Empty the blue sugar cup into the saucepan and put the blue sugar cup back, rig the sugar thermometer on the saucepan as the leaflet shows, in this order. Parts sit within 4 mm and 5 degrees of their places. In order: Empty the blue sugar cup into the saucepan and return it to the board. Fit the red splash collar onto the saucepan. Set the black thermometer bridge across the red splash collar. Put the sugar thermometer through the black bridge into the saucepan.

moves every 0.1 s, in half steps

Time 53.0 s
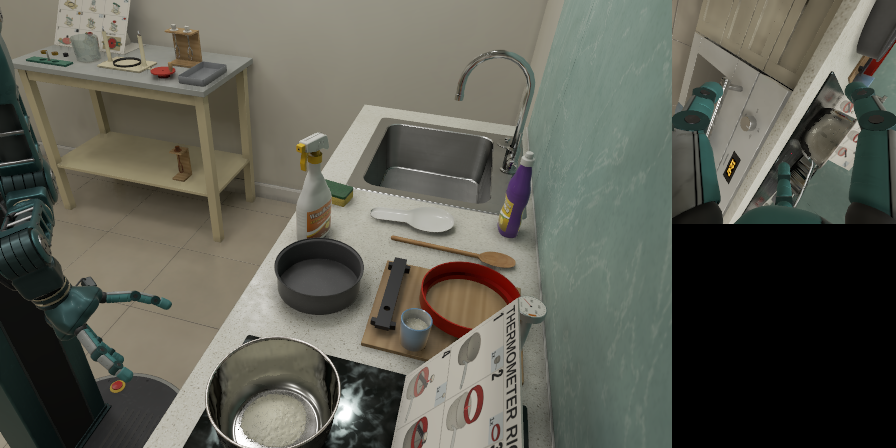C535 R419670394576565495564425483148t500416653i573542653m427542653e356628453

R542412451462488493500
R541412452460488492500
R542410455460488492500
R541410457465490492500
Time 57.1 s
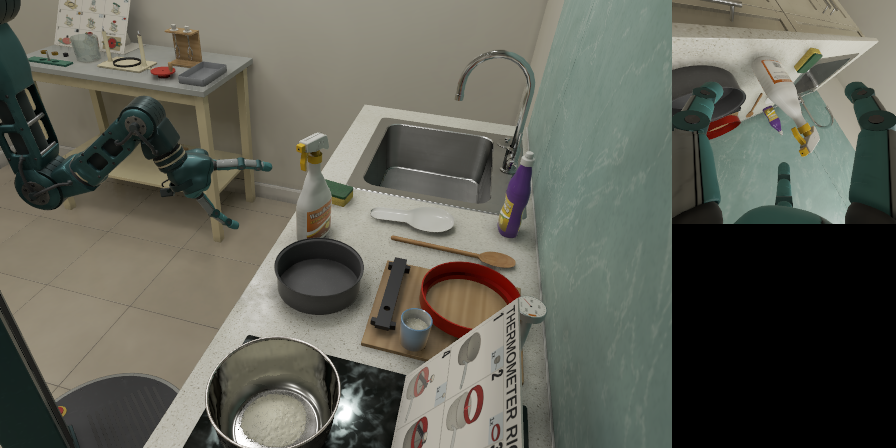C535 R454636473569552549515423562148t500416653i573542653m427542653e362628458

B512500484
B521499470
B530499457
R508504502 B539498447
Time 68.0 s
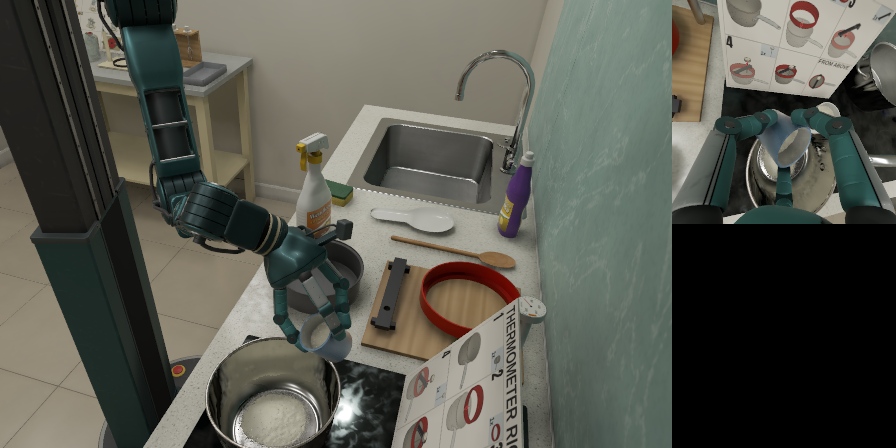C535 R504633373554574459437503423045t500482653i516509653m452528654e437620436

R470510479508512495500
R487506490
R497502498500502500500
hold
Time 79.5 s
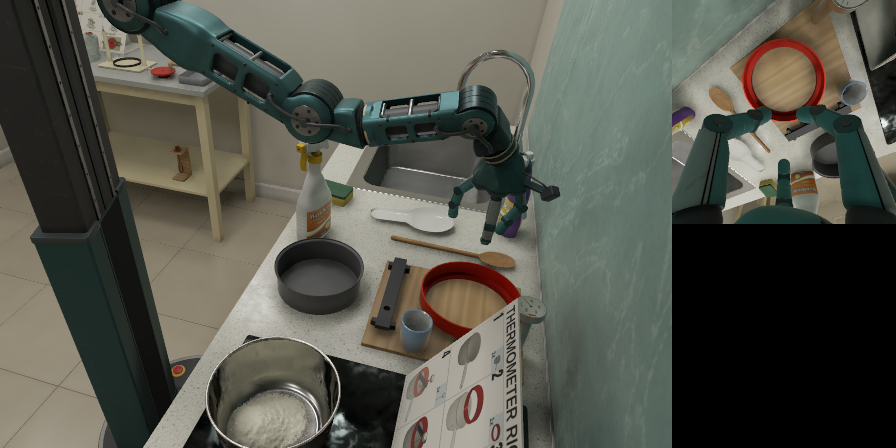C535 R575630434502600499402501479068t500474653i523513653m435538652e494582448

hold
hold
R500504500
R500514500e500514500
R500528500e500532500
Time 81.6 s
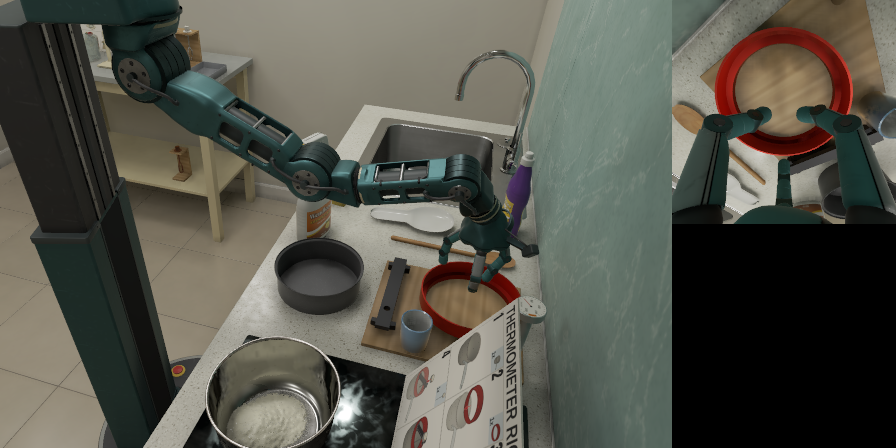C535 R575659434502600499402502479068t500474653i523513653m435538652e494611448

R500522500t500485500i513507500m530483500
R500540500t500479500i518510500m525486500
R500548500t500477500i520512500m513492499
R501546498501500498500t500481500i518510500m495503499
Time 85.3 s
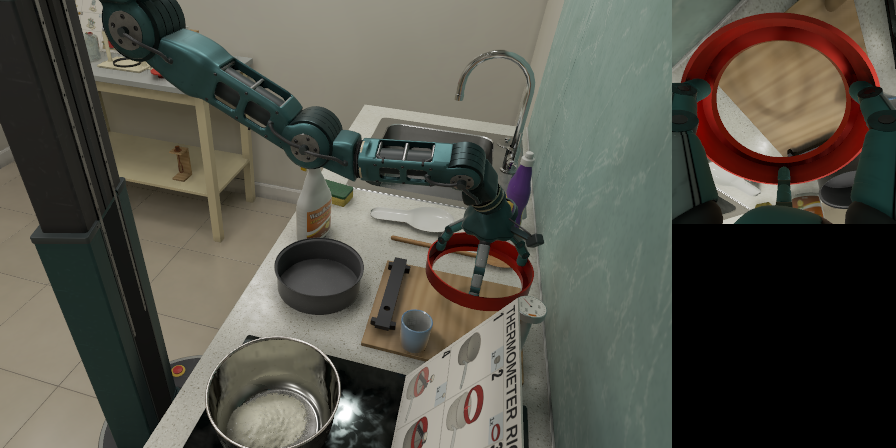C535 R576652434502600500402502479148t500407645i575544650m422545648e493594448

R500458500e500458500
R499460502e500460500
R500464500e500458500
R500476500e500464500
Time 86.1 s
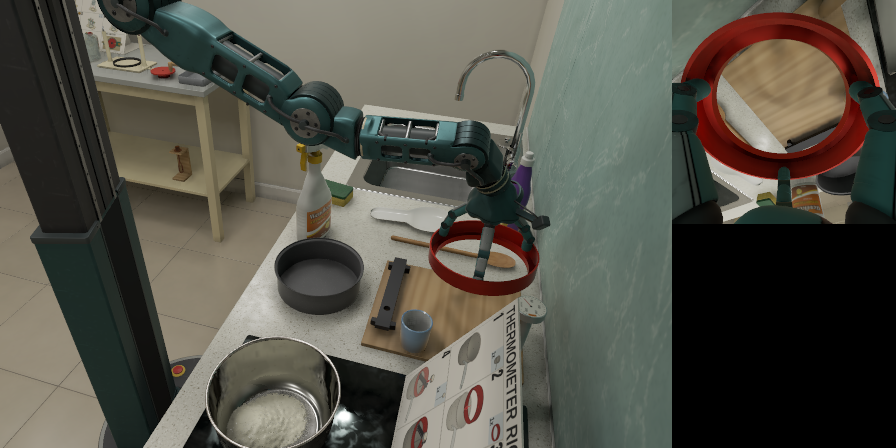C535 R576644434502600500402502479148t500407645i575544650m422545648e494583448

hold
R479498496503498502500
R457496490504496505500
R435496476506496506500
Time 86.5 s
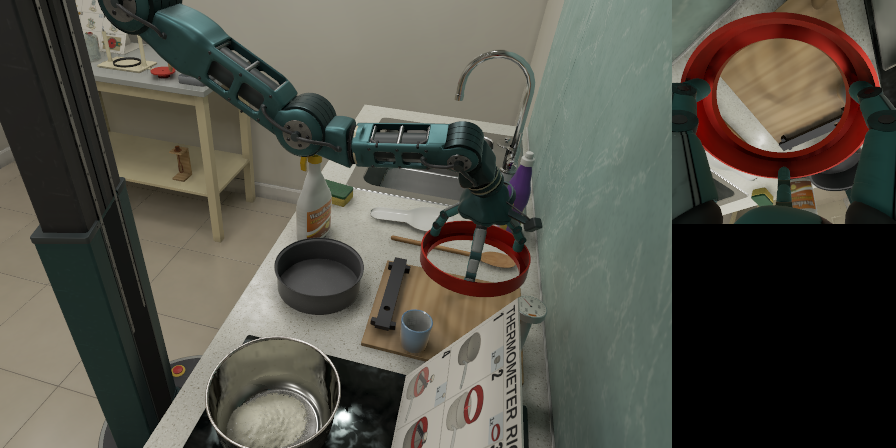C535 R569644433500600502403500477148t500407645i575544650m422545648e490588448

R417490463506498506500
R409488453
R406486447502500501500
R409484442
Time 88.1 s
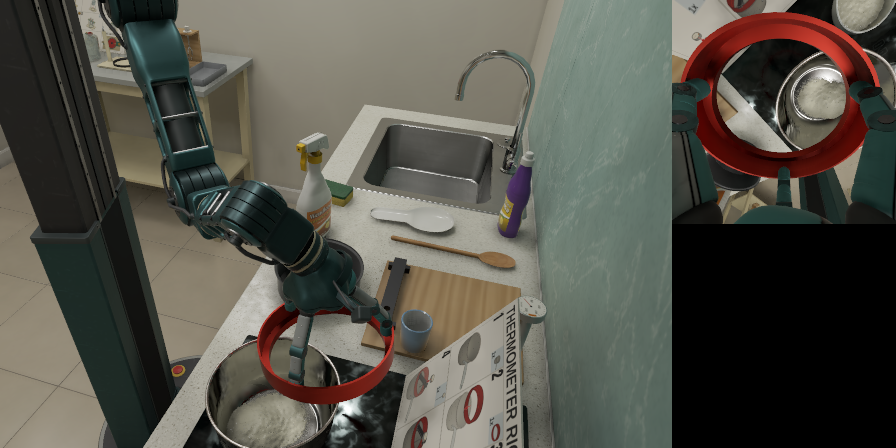C535 R500640372508600498401507486148t500407645i575544650m422545648e448610424

R414498445499492506500
R420502458502492508500
R433504468502492508500
R459512482501494506500
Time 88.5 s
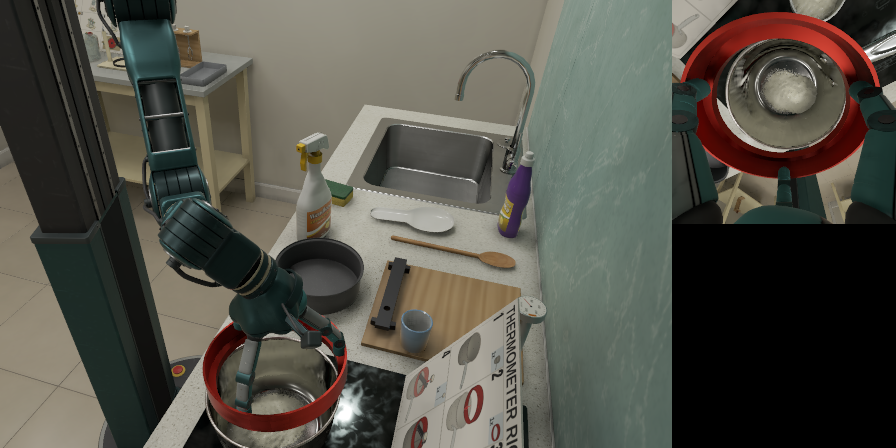C535 R483641363503600499402503480148t500407645i575544650m422545648e442608417

R483518494
R496512500
R500502500499500502500
hold
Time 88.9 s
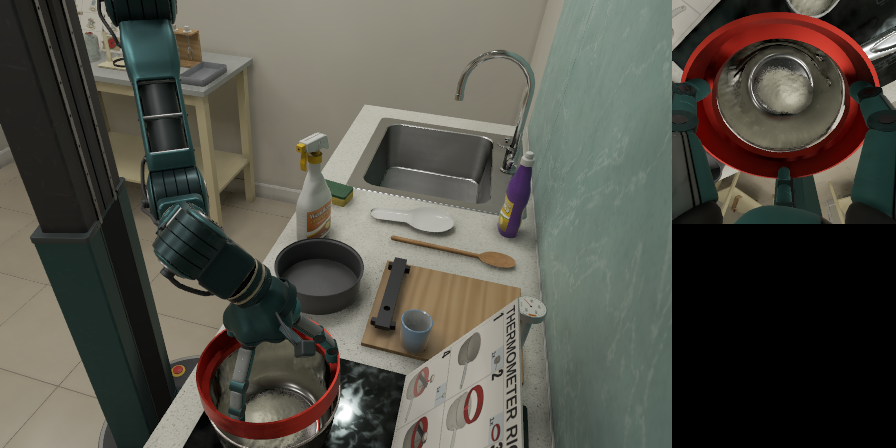C535 R482643363502600500402501479148t500407645i575544650m422545648e441608417

hold
hold
R504508500504500505500
R509518501509500508500
R509520501507498507500
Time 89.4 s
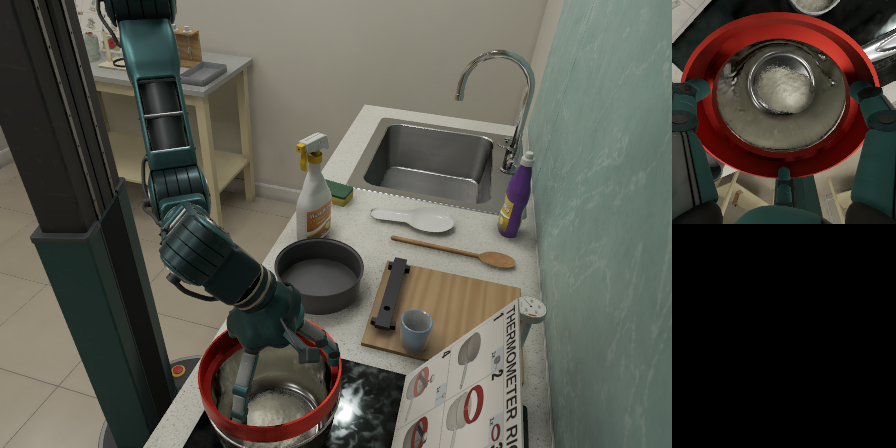C535 R483645363498600503402499479148t500407645i575544650m422545648e442607416

R504522500
R502520501
R499516502500500500500
R499508502
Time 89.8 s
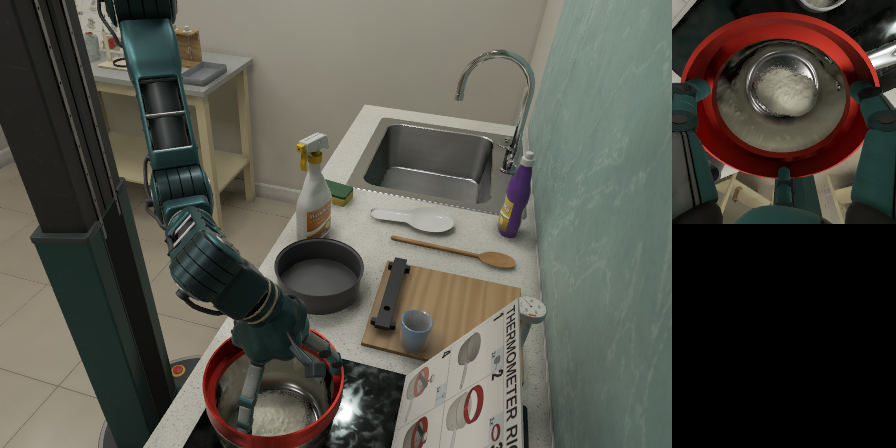C535 R484649363497600504402498478148t500407645i575544650m422545648e443606416

Rt500476486m483510489
R499504502t500476485
Rt500475484
Rt500496499i492496502m509495503
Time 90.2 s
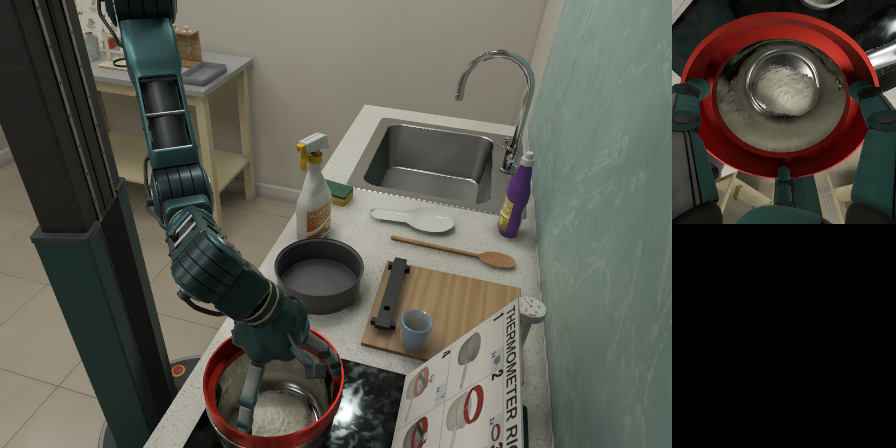C535 R484650363496600505402497478148t500406647i575543650m422545649e443606415

R498504499t500518506i490494503m511493504
Rt500522506
R500502500i493496502m508495502
Rt500506501i496498500m505497500
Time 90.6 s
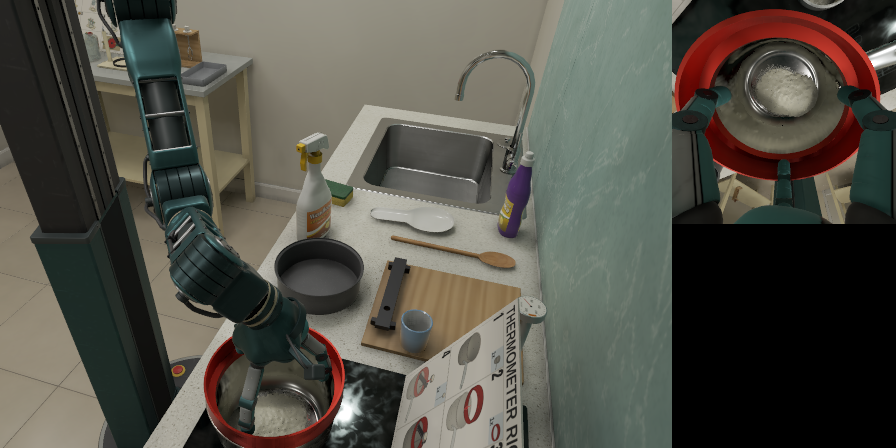C535 R483650363497600504402498478133t500426652i565538653m434538653e443607416

Rt500498500
Rt500497500
Rt500500499
Rt500506500i492495500m509495500
Rt500522503i487493501m520488502
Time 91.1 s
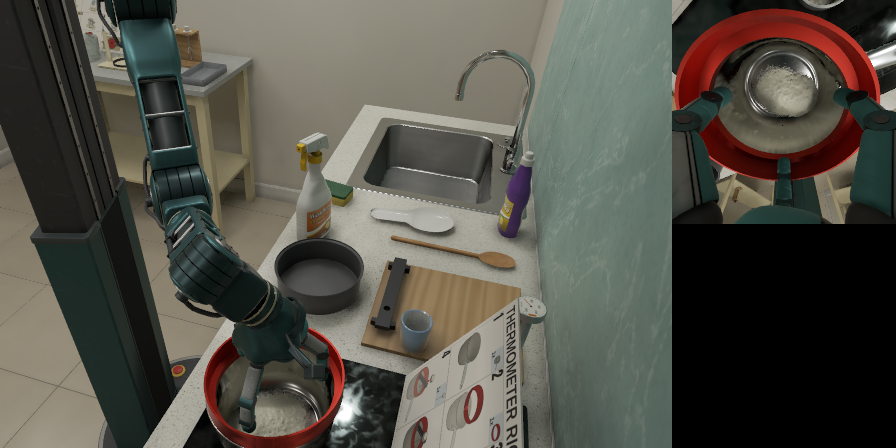C535 R483650363497600504402498478121t500428653i559534652m441534652e443607416

Rt500530503i488493500m519489502
Rt500525503i492495500m512493503
Rt500523501m511494503
Rt500520500m511494502
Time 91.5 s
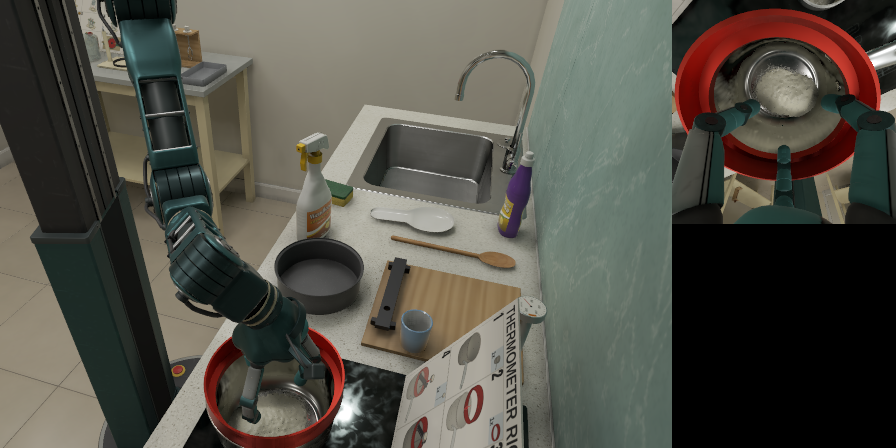C535 R483650363497600504402498478077t500462656i549528653m459523656e443607416

Rt500521499m513492501
Rt500521497m514492500
Rt500521496m514492499
Rm514492498
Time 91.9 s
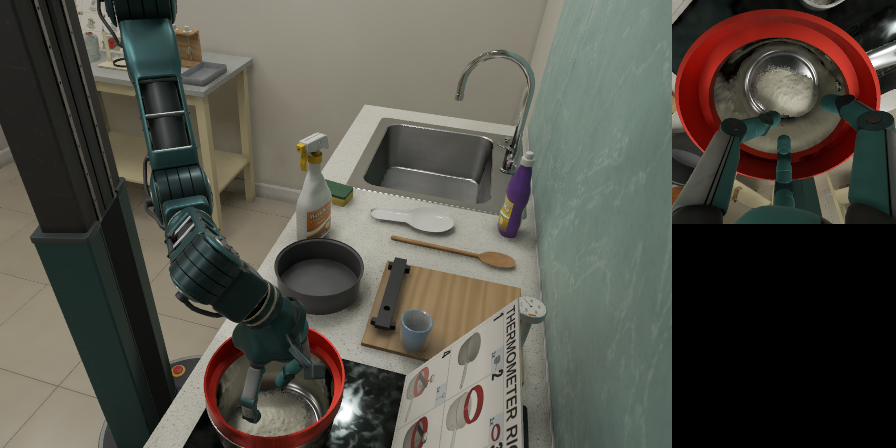C535 R483650363497600504402498478046t500489653i549528653m476514656e443607416

Rm514492497
Rt500502499m514492496
Rm513493496
R500496500
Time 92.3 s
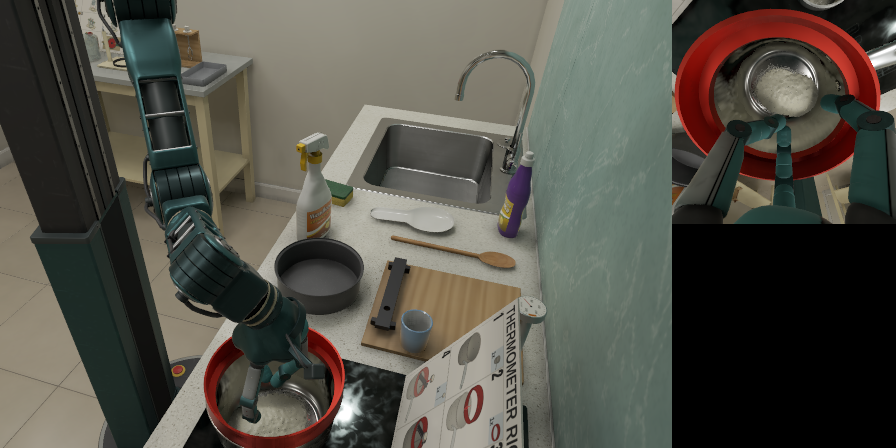C535 R483650363497600504402498478032t500493652i549528653m491505652e443607416

R501480498
R504464498
R507460500497500501500
R516462500494500501500
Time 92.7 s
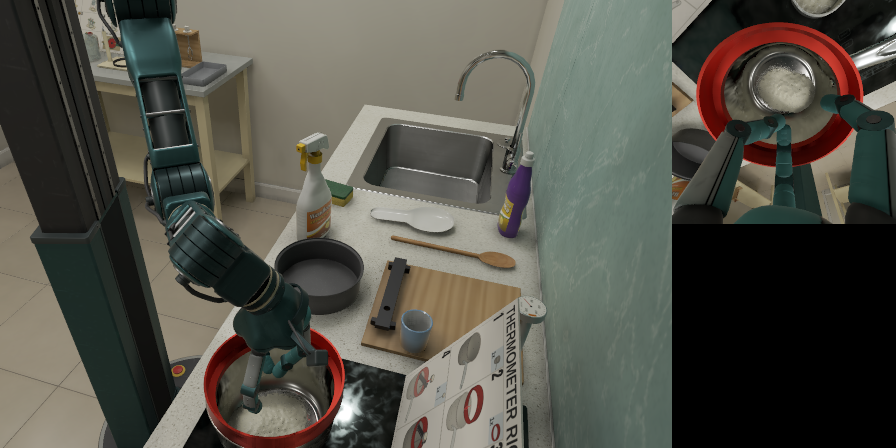C535 R485643363496600503402497478032t500493652i549528653m492505652e444605415

R537470504485498502500
R562478510472494504500
R582482522464490506500
R596482535461484506500
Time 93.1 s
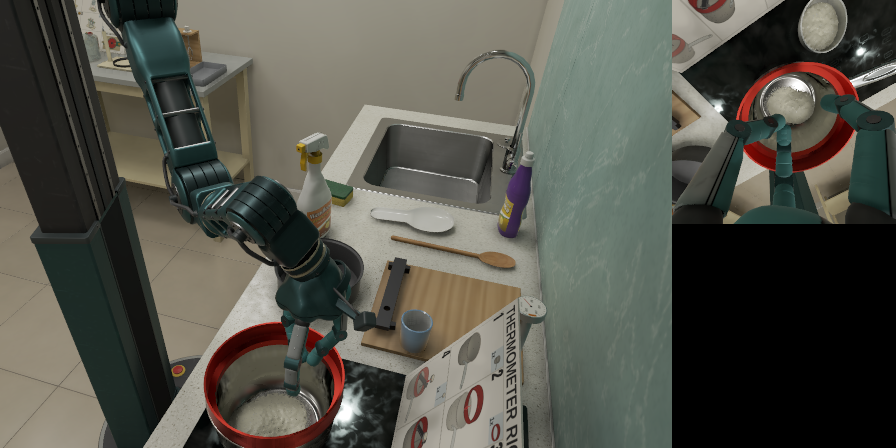C535 R499638365494598481404489474032t500493652i549528653m492505652e451607420

R595486551463476510500
R585494564470470514500
R573506575481466519500
R563518585489462526500
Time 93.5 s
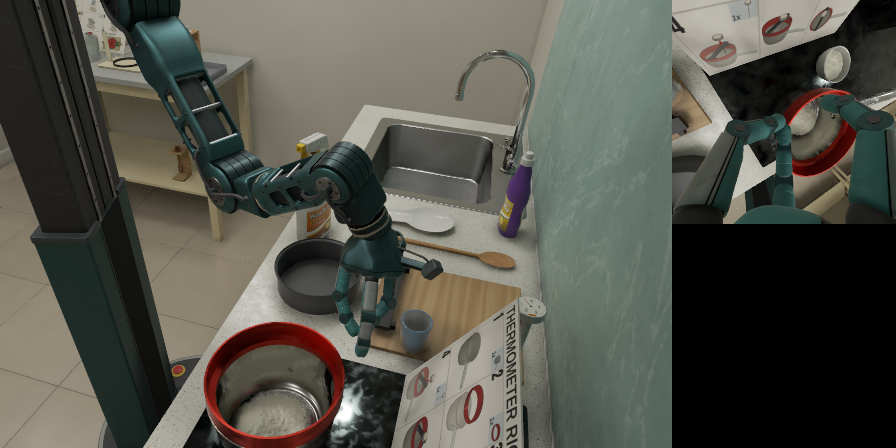C535 R517638379489591460415470456032t500493652i549528653m492505652e462608432

R555528590494460529500
R550536591498462529500
R546540589499466525500
R547542588497468520500
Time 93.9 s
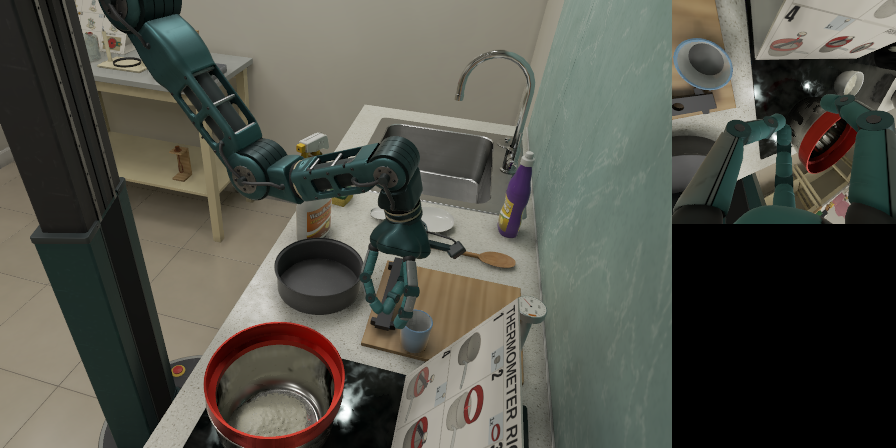C535 R528646399483587453439453436032t500493652i549528653m492505652e470607442

R546544589497468517500
R542544589495466516500
R534542594496462518500
R529536595496458521500
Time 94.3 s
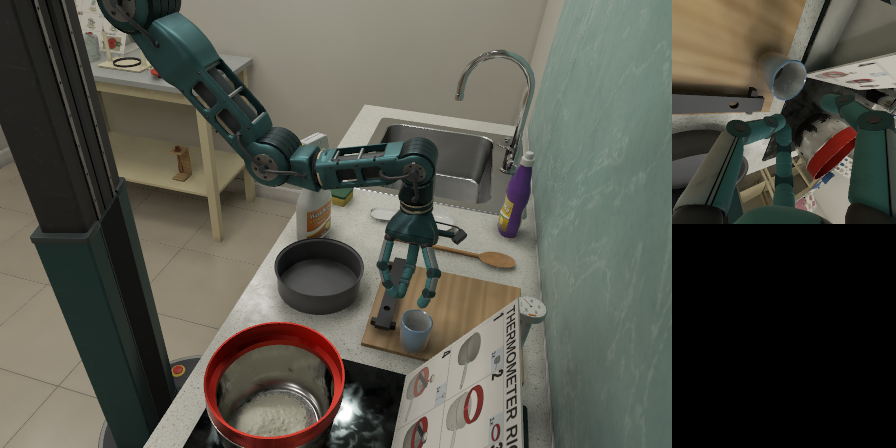C535 R537655419484582445466444425032t500493652i549528653m492505652e476606453

R519526591499454525500
R508518587501452529500
R499512579505454531500
R491508567506458529500
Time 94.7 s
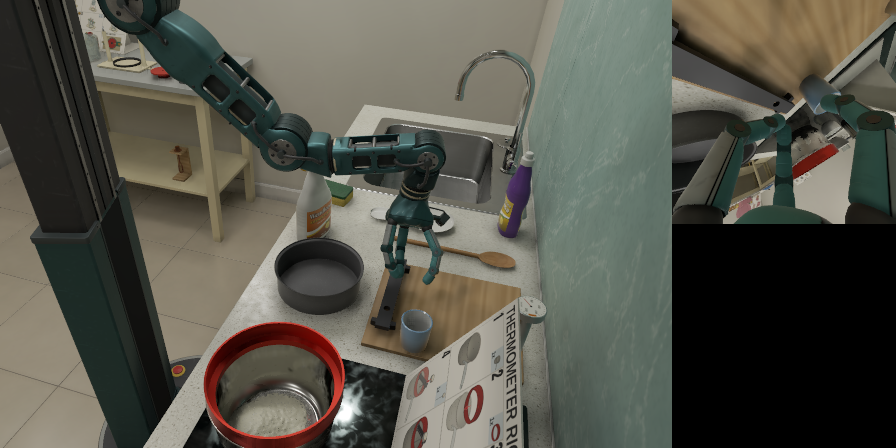C535 R538659437487580441507441419032t500493652i549528653m492505652e481604462

R489506552504468524500
R489508538503476518500
R488512519503486511500
R490516505501494506500
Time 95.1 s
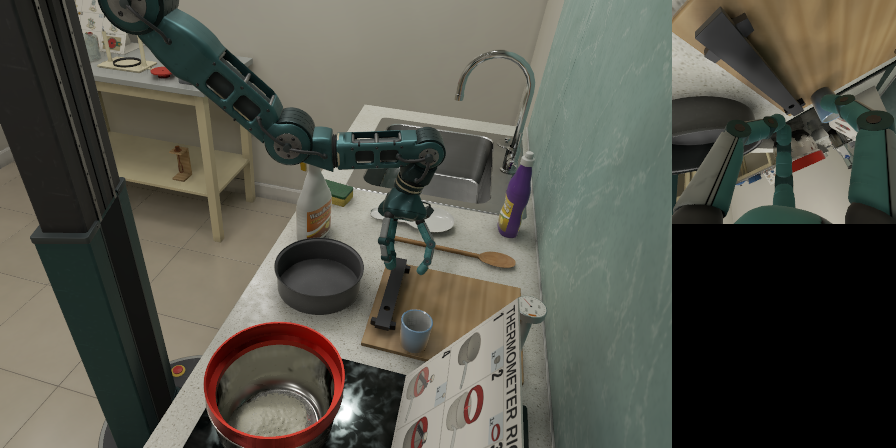C535 R536661444487579440526445421032t500493652i549528653m492505652e482603467

R494512499501498503500
hold
hold
R500500500
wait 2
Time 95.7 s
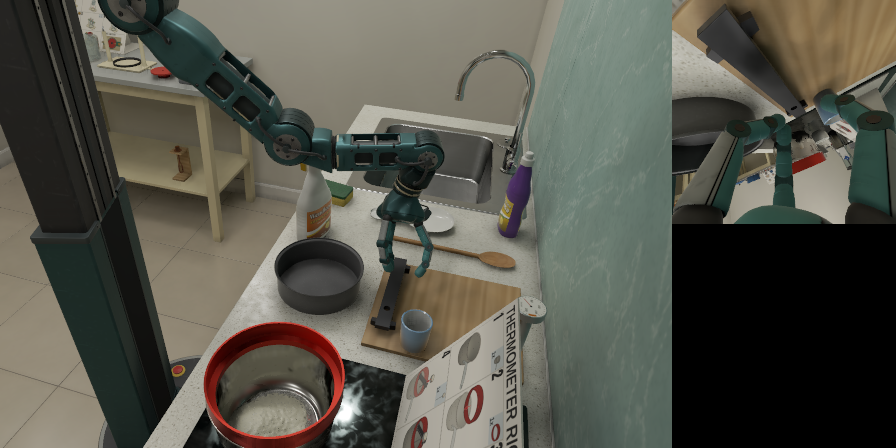C535 R535662444487579440527445421032t500493652i549528653m492505652e482603467

R490516496501500503500
R483532494501498506500
R485542491501498506500
R487546490501500506500
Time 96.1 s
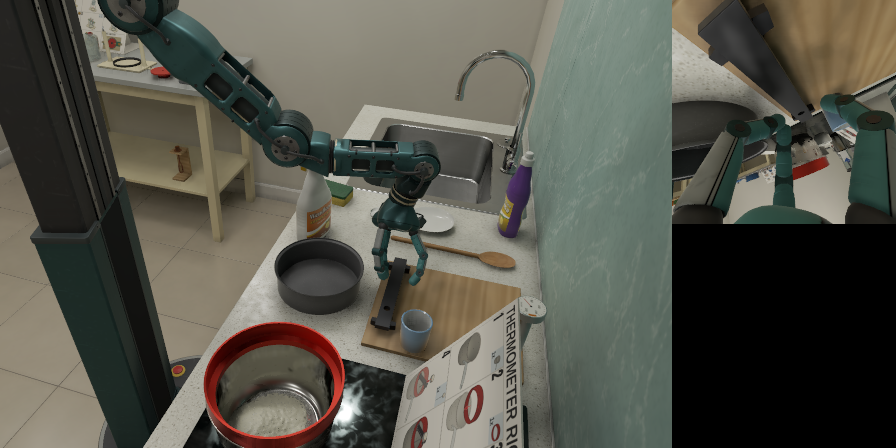C535 R532668443485579441529446421032t500493652i549528653m492505652e481603466

R495540490
R500532493
R502516497
hold
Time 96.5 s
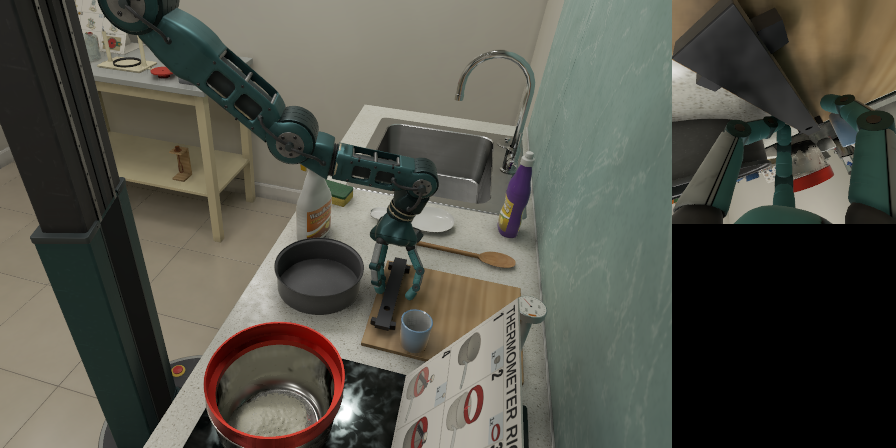C535 R532675441484579441530447421032t500493652i549528653m492505652e483601465

hold
R498500499
hold
hold
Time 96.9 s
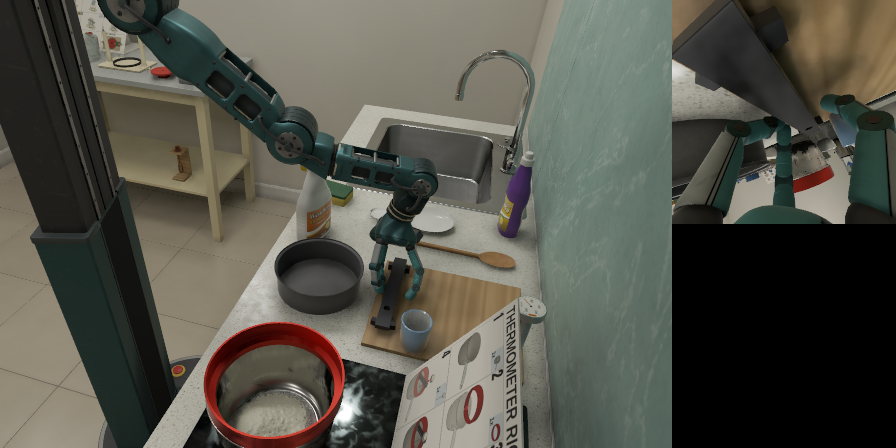C535 R532675441484579441530447421032t500493652i549528653m492505652e483601465

hold
Ri484491500
Ri489493503
Ri489494503
Ri489494502
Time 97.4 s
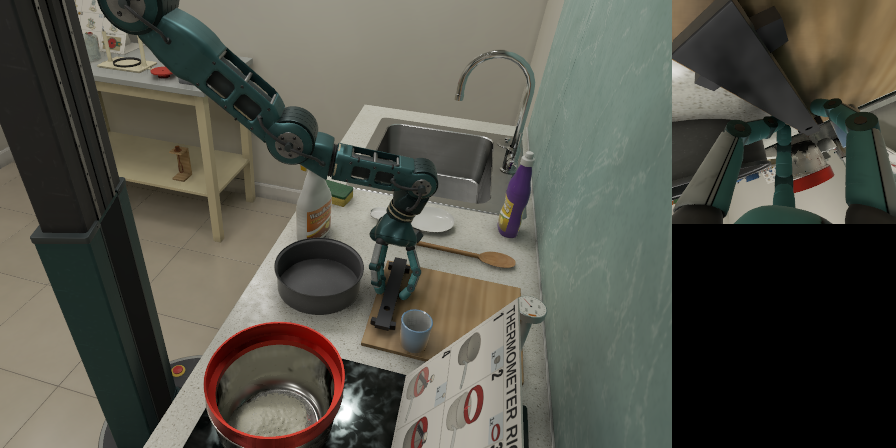C535 R532675441484579441530447421023t500493652i538522655m492505652e483601465

Ri486492500
Ri485491498
Rt500502499i483490496
Rt500503499i483490495m504498498
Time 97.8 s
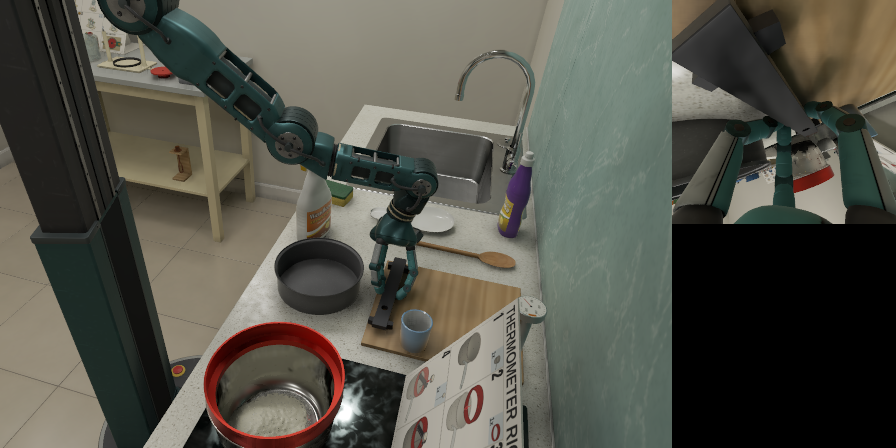C535 R532675441484579441530447421019t500492652i531518656m492505652e483601465

Rt500505498m506496497
Rt500506498m508495496
Rt500507497m510494495
Rt500508496m511493493
R500498500
R500482500
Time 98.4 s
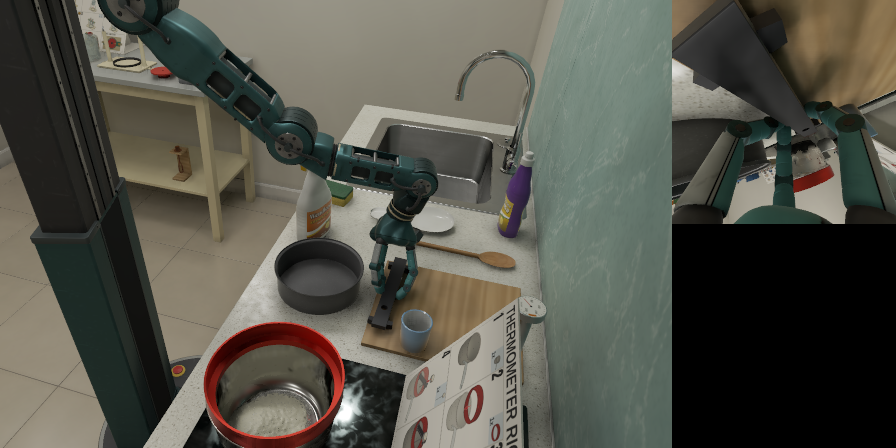C535 R532674441484579441530447421017t500493652i531518656m493504652e483601465

R500464500
R504460498494508499500
R506462494489518495500
R510462487484528492500
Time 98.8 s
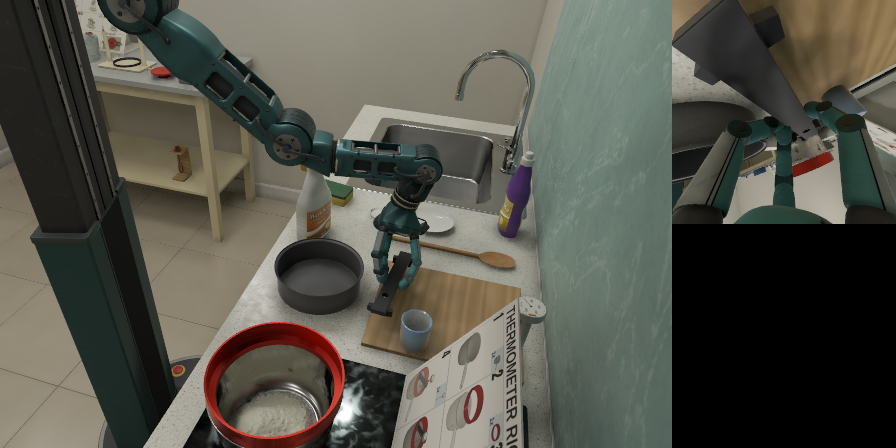C535 R532666440480576439521442421017t500493652i531518656m493504652e482602465

R514462481480536487500
R517462473477538484500
R520464460477532481500
R519466439479512480500
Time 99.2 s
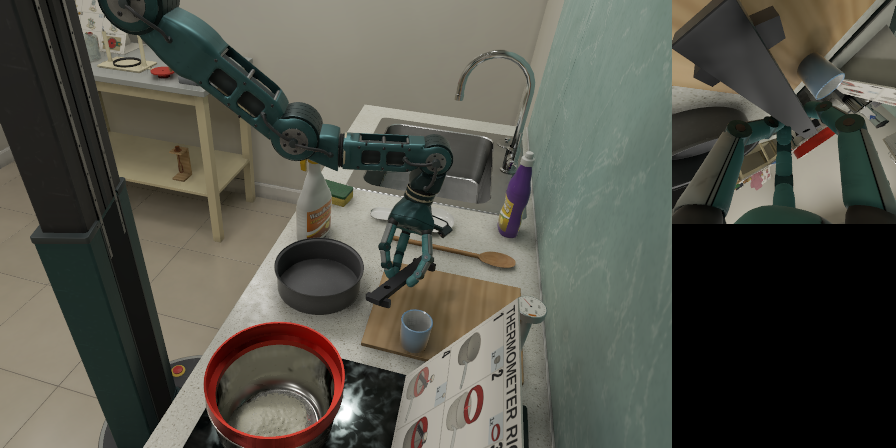C535 R536658432473569432494429430017t500493652i531518656m493504652e485599464

R517472419480492483500
R510478410483470490500
R505478407484452495500
R496480415485444502500
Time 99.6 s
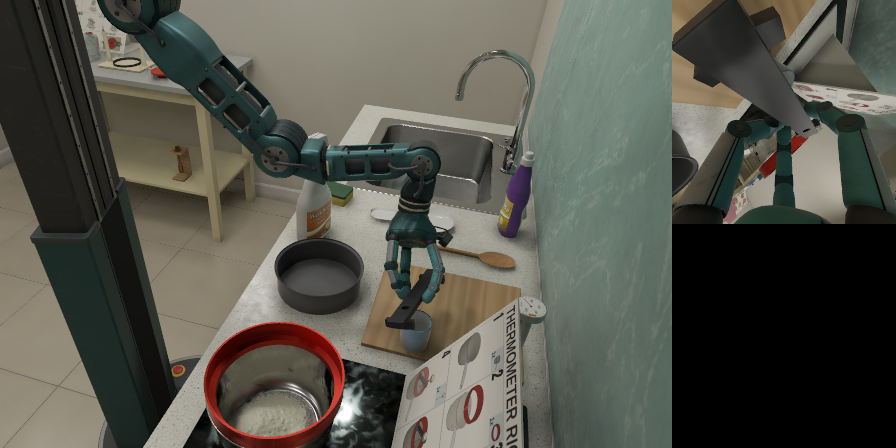C535 R539652412497561421506421439017t500493652i531518656m493504652e478606459

R489480425486444508500
R485480437488444512500
R482478445488442512500
R479476450487444513500
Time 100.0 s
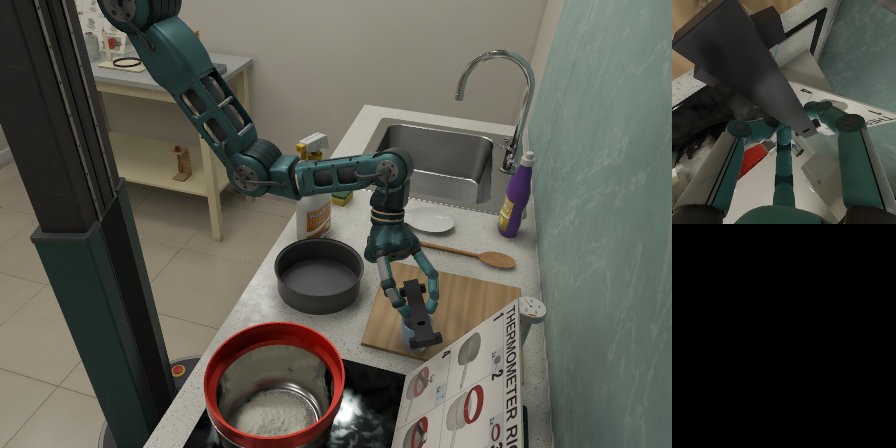C535 R536647398528555421536418456017t500493652i531518656m493504652e466614455

R474474454487444513500
R475468457487446513500
R474462458486448515500
R473456453484448514500
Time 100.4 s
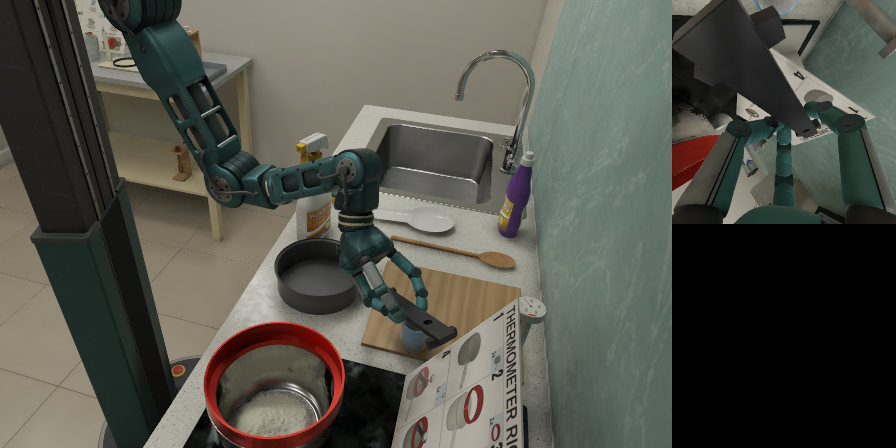C535 R531640389553552432557420483017t500493652i531518656m493504652e456619452

R472450446481450512500
R467446435480452514500
R458448427481456516500
R446458424486460519500
